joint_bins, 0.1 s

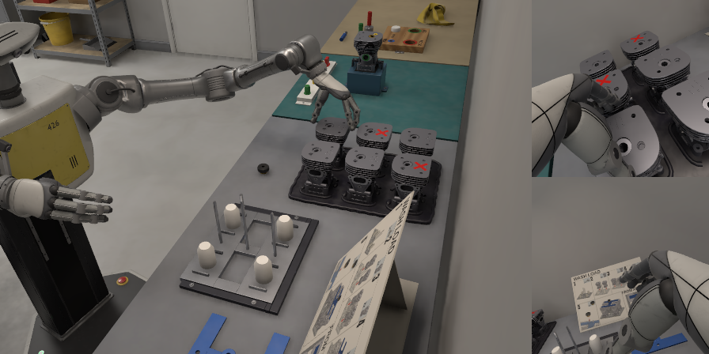R joints 44 51 5 140 -125 83 -89, 510 -127 311, 42 76 -50, 90 -29 33, 104, tips 9 -10 133, 25 112 135, 7 113 135, -11 113 131. L joints 33 70 0 87 70 -81 25, 657 597 144, 5 -24 -97, -98 -22 1, 104, tips 9 10 133, 25 -112 135, 6 -113 135, -11 -113 131. Torso joints 624. Base. Camera 1228 -531 885, -48 65 -59, 83 55 -6

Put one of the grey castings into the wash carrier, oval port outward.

128 128 128 128 128 128 128 255 128 128 128 128 128 128 128 128 128 128 128 128 127 127 128 128 127 129 128 250 128 126 128 128 130 128 128 130 128 128 130 128 128 128 128 128
